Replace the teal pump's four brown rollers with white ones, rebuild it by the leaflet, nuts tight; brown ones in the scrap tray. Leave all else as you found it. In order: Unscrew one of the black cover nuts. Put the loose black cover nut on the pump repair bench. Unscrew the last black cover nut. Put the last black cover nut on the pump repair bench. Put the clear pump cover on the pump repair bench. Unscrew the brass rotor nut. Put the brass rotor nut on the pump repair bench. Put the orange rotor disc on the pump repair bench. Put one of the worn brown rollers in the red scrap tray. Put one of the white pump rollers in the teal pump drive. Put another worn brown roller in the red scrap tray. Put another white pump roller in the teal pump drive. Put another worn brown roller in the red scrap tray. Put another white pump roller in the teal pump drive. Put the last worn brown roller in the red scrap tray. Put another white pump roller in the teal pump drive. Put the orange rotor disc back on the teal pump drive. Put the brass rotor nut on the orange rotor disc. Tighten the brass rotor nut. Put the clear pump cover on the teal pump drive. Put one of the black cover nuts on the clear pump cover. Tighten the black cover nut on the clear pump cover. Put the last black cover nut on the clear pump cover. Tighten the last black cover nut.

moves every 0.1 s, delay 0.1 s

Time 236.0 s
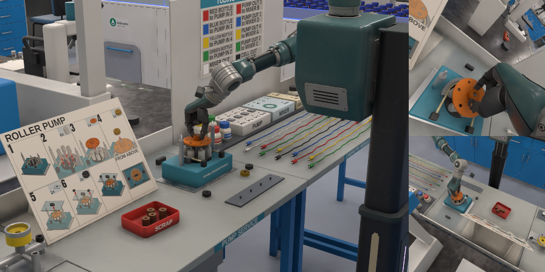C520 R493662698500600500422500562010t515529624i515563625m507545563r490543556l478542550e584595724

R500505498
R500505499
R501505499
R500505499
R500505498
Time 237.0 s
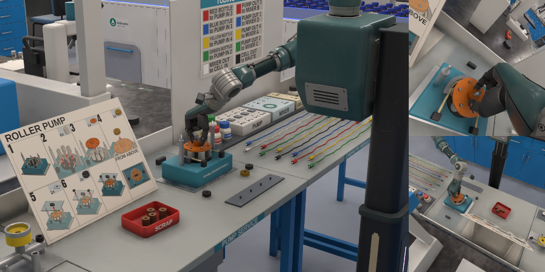C520 R493667699500600500422500562010t515529624i515563625m507545563r490543556l478542550e584598723

hold
hold
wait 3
R501500498t501507498i501493498
Rt500501500i500499500
Rt500499500i500501500
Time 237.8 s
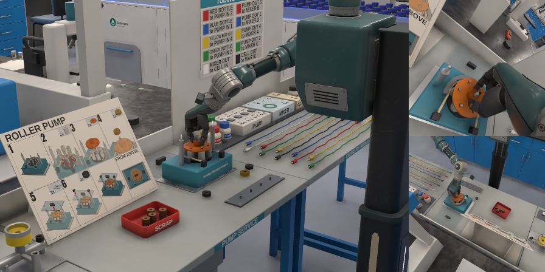C520 R493667698500600500422500562011t515528624i515564625m507545563r490543556l478542550e584598723

Rt500498500i500501500
R500500499t500498500i500502500
Rt500497500i500502500
Rt500495500i500506500m500498503r500498504l501498502
Rm500500506l501498505
Ri500504500m500500506r500498507l500499504
Ri500502500m500500506r500500504l500499506
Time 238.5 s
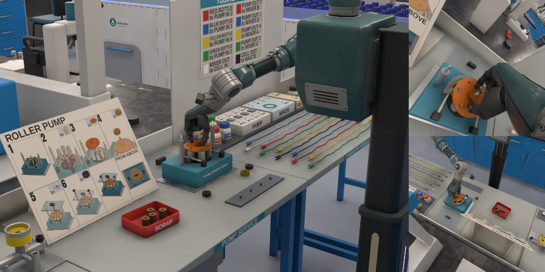C520 R493667699500600500422500562020t515522624i515570625m507544566r490541559l479540553e584598723

R500495498m500499505r500500504
R500486498r500500502l501500504
R503479499500499500500t500499500i500501500r500500502
R507477499500497500500m500500502r500500502l500500501
R515483498500494500500
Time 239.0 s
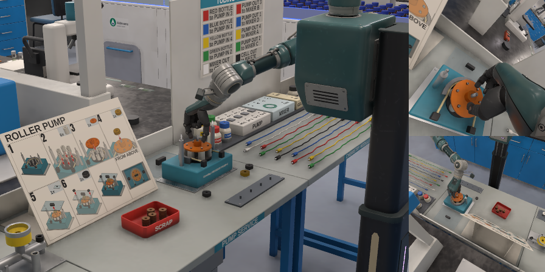C520 R494662698500600500422500562022t515521624i515573625m507544573r490541564l479539559e585596724

R524491498500490500500r500499501
R534503498500485500500
R543514498500481500500e549493505
R549523498500478500500
R550527497500478500500
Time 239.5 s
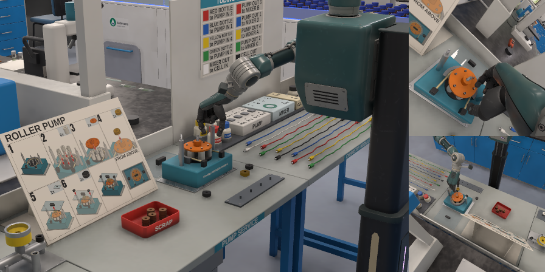C520 R507660698500600500411500545023t515521624i515573625m507544574r490540566l478539559e600592727

R547531497500479499500
R542533497499481499500
R532534498499486500500
R519533499500491500500
R509530499500496500500
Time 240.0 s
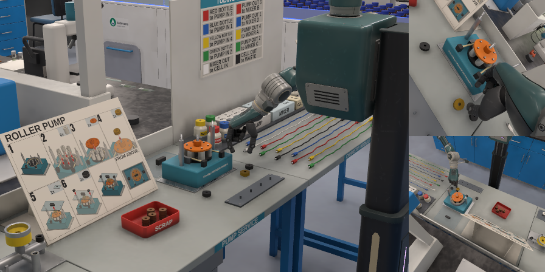C520 R528676698500600500401500513023t515521624i515573625m507544574r490540566l478539559e622591725

R502524499
R501516499
R500507499
R500501498
hold
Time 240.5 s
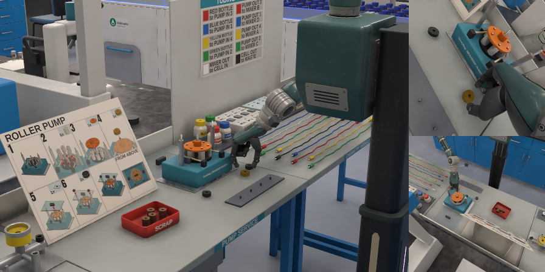C520 R531687698500600500400500509023t515521624i515573625m507544574r490540566l478539559e621596724

hold
R500506498
R501511498
R501514498e495504500
R501513499
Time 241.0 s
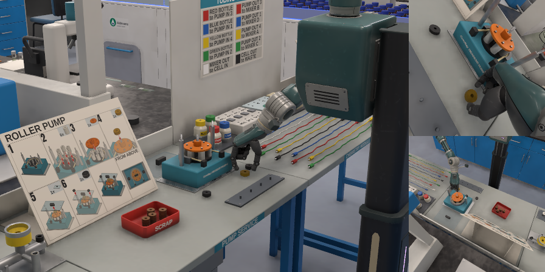C520 R531690698500600500400500510023t515521624i515573625m507544574r490540566l478539559e620598724

R500508498
hold
R500499499
Rt501502500i500497500
Rt501504500i500495500
Rt500504500i500495500
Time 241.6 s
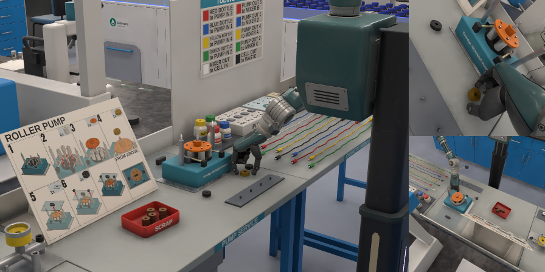C520 R531692698500600500400500510022t515521624i515573625m507544574r490540566l478539559e619598724

Rt500504500i500495500
Rt500503500i500495500
Rt500503500
Rt500499500i500498499
Rt500506499i501492498m500500499r500500499l501500499
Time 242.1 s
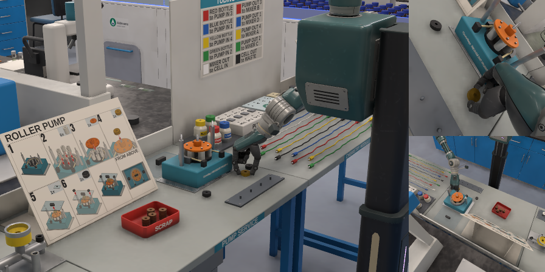C520 R531692698500600500400500510015t515525624i515567626m507544574r490540566l478539559e619598724

Rt501513497i502486496m500500497r500500497l501500497
Rt501518495i502484495
Rt502517495m500500497r500500497l501500497
Rt502517495i502484495m500500497r500500497l501501497
Rm500500497
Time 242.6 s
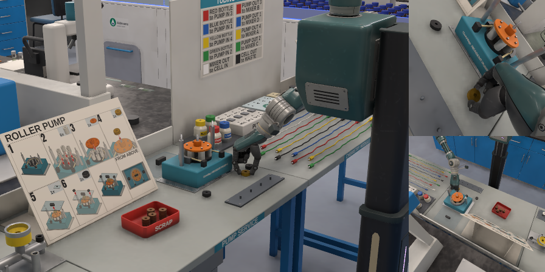C520 R531692698500600500400500510013t515527624i515565625m507544570r490540562l479539556e619598724

Rm500500497r500500497l500500498
Rm500500497r500500497l500500498
hold
R500495498m500500497r500501498l500501498
R500486498
R499474499500498500500m500500497
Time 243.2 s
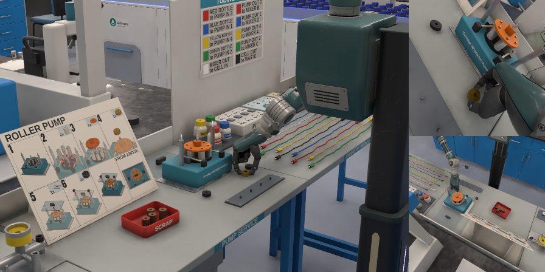C520 R531692698500600500400500510013t515527624i515565625m507544566r491540558l479540552e619598724

R498464499500496500500m500501498r499501499l500501499
R494461499500489500500
R490464498500481499500
R486471499500475499500r500501499
R485479499499474500500e478469507
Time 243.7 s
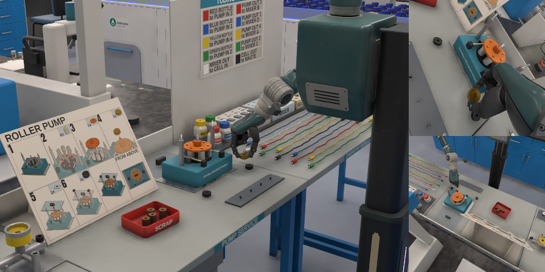C520 R529676698500600500400500495013t515527624i515565625m507545563r490541557l478541551e621588726

R486484499499475500500e475471506
R487486500500476500500e481481504
R487487499500475500500e486500501
R486489498500473500500e489511501
R485489497499470500500
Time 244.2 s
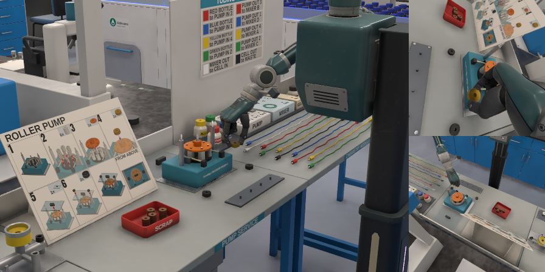C520 R522668699500600501411501454013t515527624i515565625m507545563r490542556l478541551e611578728

R482489498499465500500
R480487498499462500500
R479488498500460500500
R479488498500460500500e452505495
R479489499500460500500e448502491
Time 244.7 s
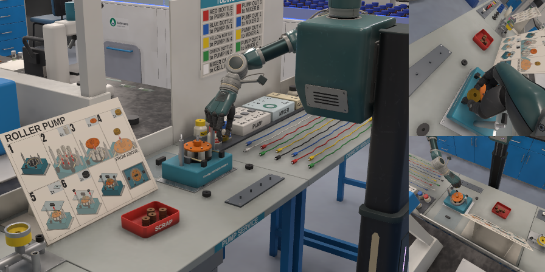C520 R513662698500600500453500412013t515527624i515565625m507545563r490542556l478541551e597584728

R479490499500461500500
R479491499500461500500
R480492499500461500500
R480492499500461500500e445500477
R481493499501463499500e448497474
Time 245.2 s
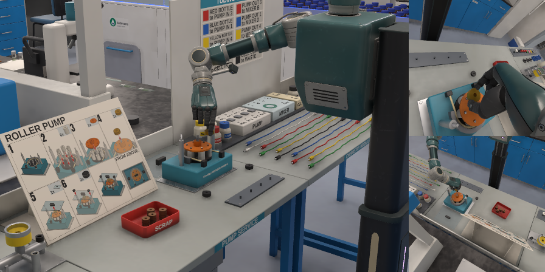C520 R502658698499600499519499402013t515527624i515565625m507545563r490542556l478541551e571586721

R483494499501467499500e455495474
R487497499501474500500t501517495r500501500e464496478
R491500500501481500500
R495501500501488500500
hold
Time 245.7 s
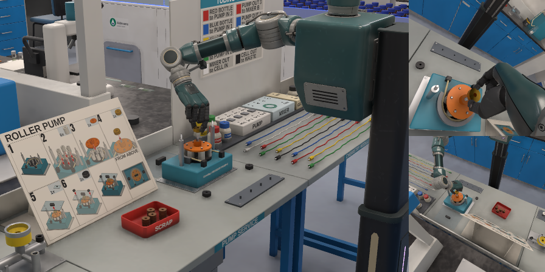C520 R494656698500600499565500424013t515527624i515565625m507545563r490543556l478541551e552584711

hold
hold
R501500499
R502501499
R502502499
R502504499
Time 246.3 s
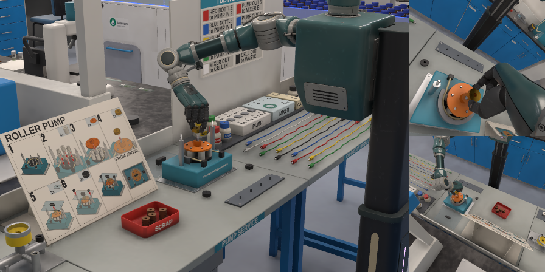C520 R494657698500600500569500427013t515527624i515565625m507545563r490543556l478541551e551584709

R501504499
R500504499
R500504498
R501504498
R501504498
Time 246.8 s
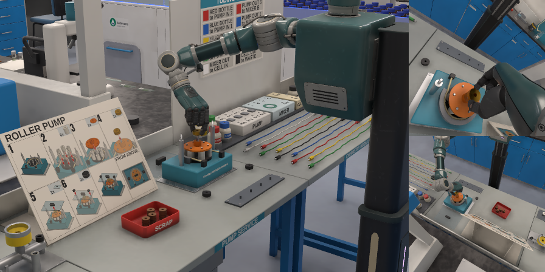C520 R494659698500600500569500427013t515527624i515565625m507545563r490543556l478541551e550586709

R501504499
R500505499
R500505499
R500504498
R501504498
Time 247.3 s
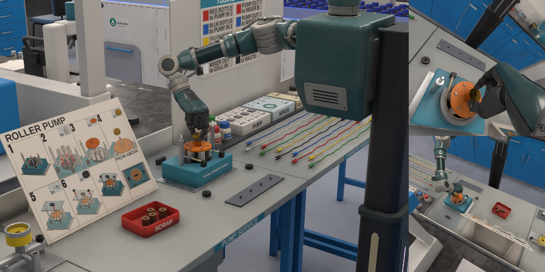C520 R494662698500600500568500427013t515527624i515565625m507545563r490543556l478541551e550588708

R501503499
R501502499
R501499498
hold
hold
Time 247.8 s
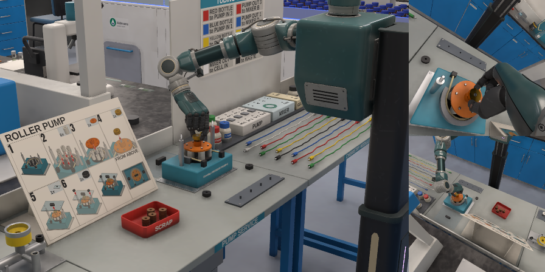C520 R494662698500600500569500427013t515527624i515565625m507545563r490543556l478541551e550588708

hold
hold
hold
R501500499501523500500
R501501499501546500500e530503521
R501501499500559501500
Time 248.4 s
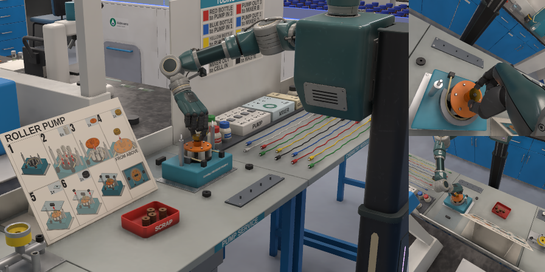C520 R494662698500600501545501411013t514527624i515565625m507545563r490543556l478541551e556588713

R501501499500560501500e549499528
R501501499500561501500
R501501499500560501500e550492522
R501501499500557501500
R501501499501552501500e534481512
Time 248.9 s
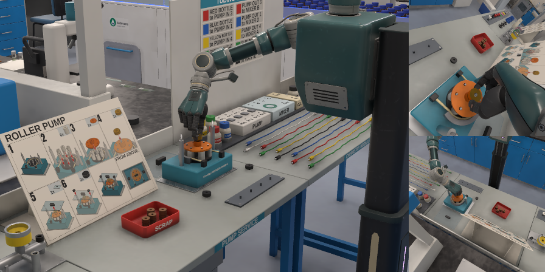C520 R494662698500600500456500410013t513527623i515566625m507545563r490543556l478541551e576587723

R501501499501543501500
R501501499500530501500t504515496
R501501500500521500500e502483501
R501501500501517500500
R501501499501516500500e490475497
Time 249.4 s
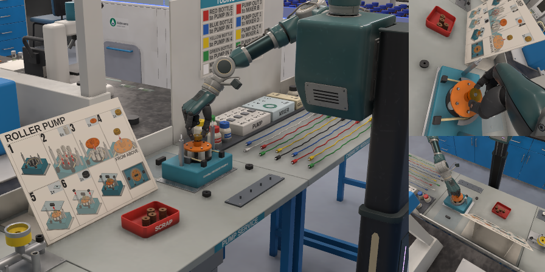C520 R494662698500600500414500450013t514528623i515566625m507545563r490543556l478541551e585577726

R501501499501516500500
R502501500501516499500
R502501499501517499500e486478494
R502501498500518499500
R502501499500519500500
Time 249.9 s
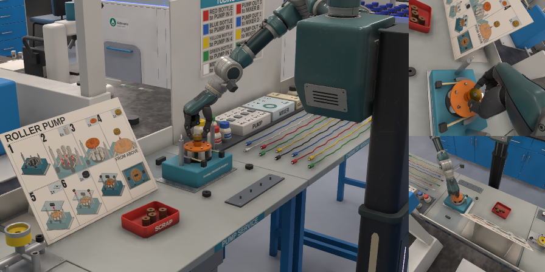C520 R494662698500600500402500479013t514528623i515566625m507545563r490543556l478541551e580564724

R502501499501520500500
R502501499501520500500
R502501499501520500500
R502501499501524500500
R502501499501538499500e493522498
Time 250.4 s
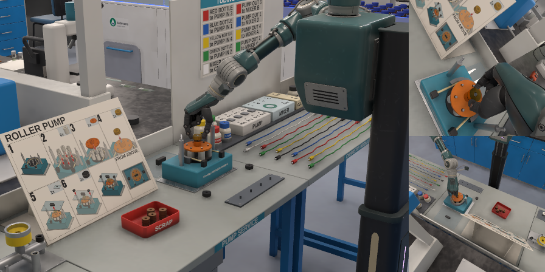C520 R494662698500600499400500509012t515528623i515566625m507545563r490543556l478541551e585573726

R501501499501551499500e478520494
R501501499502559500500
R501501499502561500500e458519485
R501500500502561499500
R501500500501561499500e454519477
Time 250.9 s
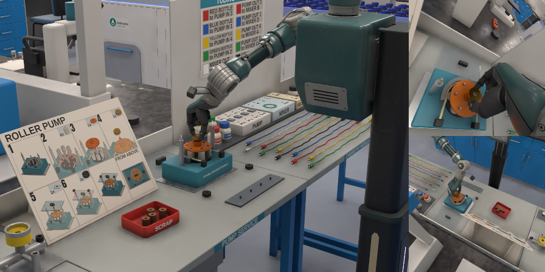C520 R494662698499600499446500584012t516528624i515566625m507545563r490543556l478541551e575583723

R501500499501561499500
R502500499501557499500t500511498i502488497
R502500498501545499500t500504499i500497499e475516481
R502500498501525500500t501500500i500501500
R501500498501490500500t500499500i500502500
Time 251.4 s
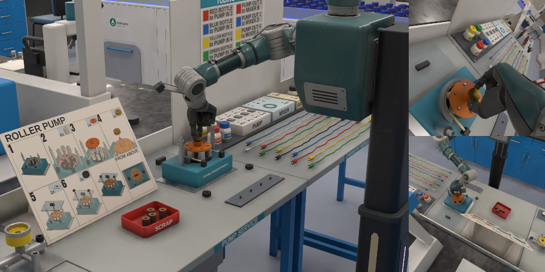C520 R494663698500600500535500593015t516526624i515567625m507545563r490543556l478541551e556593712

R501500499500460500500t500499500i500502500
R501500500500443499500t500498500i500502500e530479522
R500499499499439499500t500497500i500503500
R499499498499438500500e542480522
R499499498499439500500i500502500m500499502r500499502l500499501
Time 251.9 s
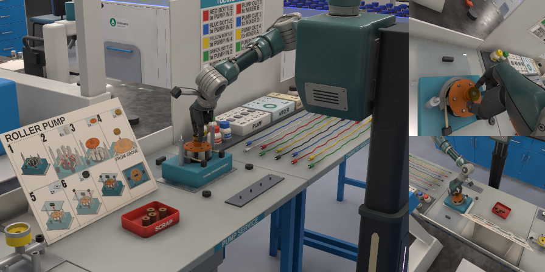C520 R494663698501600500452501588020t516523624i515571625m507545563r490543556l478541551e570585721

R500499498499439501500t499499500m500499506l500499503e543482516
R500499498499440501500i500501500m500498507r500498506l500499503
R500499498499445501500m499499507r500499504l501499506e526478508
R500499498499451501500m499500505
R500498498499459501500r500500502l500500503e495466498
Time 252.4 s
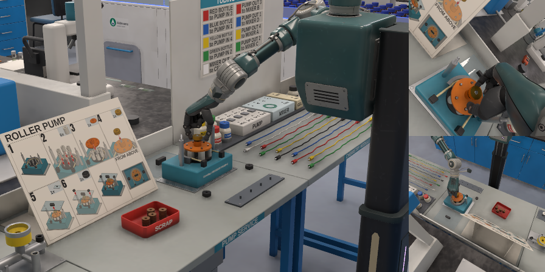C520 R494663698501600500402501518020t516522624i515572625m506543571r490541562l479540556e584578726

R499497499499469501500r500500502l500500502
R499497500500478501500e486474494
R499499500500482501500r500500502e491489496
R500499499500483500500m500500501r500500502
R500498499500483500500l500500501
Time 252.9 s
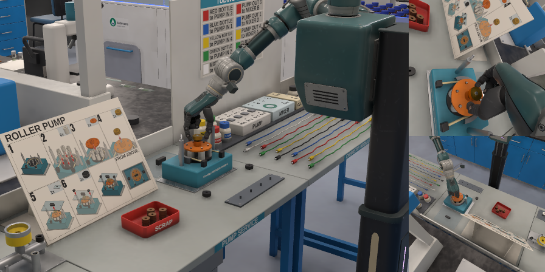C520 R494663698500600500404500472021t516522624i515573625m506543573r490541564l479539559e580565724

R501500497500483500500r500499501e516535507
R501501497499478500500
R501500498500470500500e511550502
R500499498500463500500e502550497
R501500499500456500500
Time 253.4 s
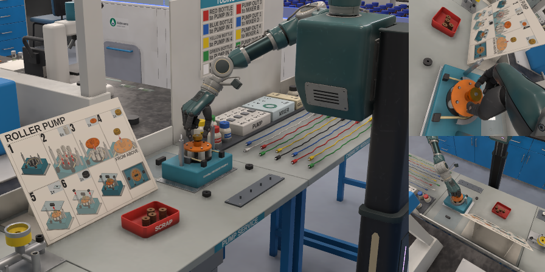C520 R494663699501600501427501432021t516522624i515573625m506543574r490540566l478539560e585585726

R500499498499448500500
R499499498499442500500
R499498498499439500500e445506478
R500498499500439500500
R500497499501439500500e445496471
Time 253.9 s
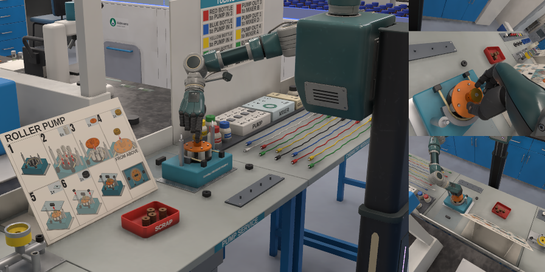C520 R494663698499600499514499401021t516522624i515573625m506543574r490540566l478539560e565592717

R500498499501446499500t499504500i500495500
R499498500501460499500e463493476
R499499501502476499500i500495500
R499499501502489500500t500498500i500495500
Rt500503499i500495499l501500499
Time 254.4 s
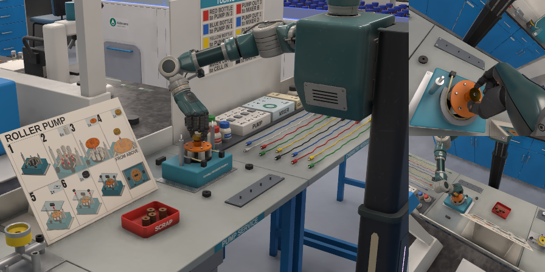C520 R494663698500600499568500426015t515525624i515568626m506543574r490540566l478539560e551590709

Rt501510498i501489497m500501498r500501498l501500498
Rt501517496i502484495m500500497r500500497l501500497
R500499499501503500500i503484495m500500497
R501499499501521500500t501515496i503483495m500500497r500500497l500500497
R501500499501542500500m500500497r500500497
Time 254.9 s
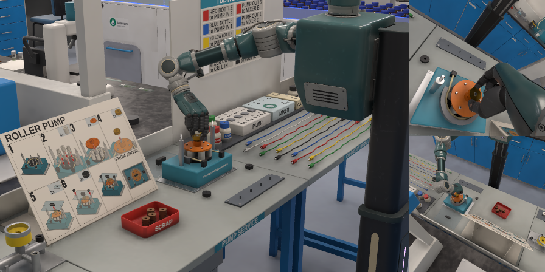C520 R493663698500600500561500421012t515528624i516566625m506543570r490540562l479539556e552590710

R501500500500556500500m500500497l500500498e543502527
R501500499500560501500t503515496m500500497r500500497l500501498
R501500499500561501500e554496527
R501500499500561501500m500500497r500501497l500501498
R500500499500557501500
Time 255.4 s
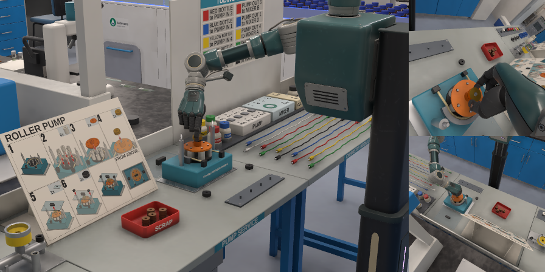C520 R494663699501600500466501406012t514528624i516566625m506543566r491540558l479541553e576589723

R500500499501552501500m500501497l500501498e534482512
R501500499501545501500r499501499
R501500499500534501500e512476505
R501500499500525501500
R501500499501521500500t503515496m500501500r500502499
